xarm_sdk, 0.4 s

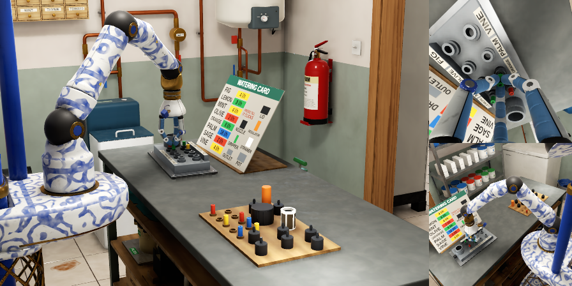R 474 291 87, 0 1 -100, -40 92 1, 7, tips 0 -10 146, 9 5 146, -12 7 146. Base. Camera -233 -1672 620, 39 89 -25, 91 -41 -2
arm.set_servo_cartesian([474.1, 290.6, 87.4, 179.6, -0.1, -156.7])
arm.set_gripper_position(40)
arm.move_thumb(0.0, -10.4, 146.3)
arm.move_index(8.8, 4.7, 146.0)
arm.move_middle(-11.8, 6.7, 146.4)
base.move(0.0, 0.0, 0.0)

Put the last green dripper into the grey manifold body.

arm.set_servo_cartesian([474.2, 290.9, 76.4, 179.6, 0.0, -156.7])
arm.set_gripper_position(0)
arm.move_thumb(0.0, -2.6, 141.9)
arm.move_index(-1.3, -1.2, 139.9)
arm.move_middle(-0.8, 0.5, 139.9)
base.move(0.1, 0.0, 0.0)
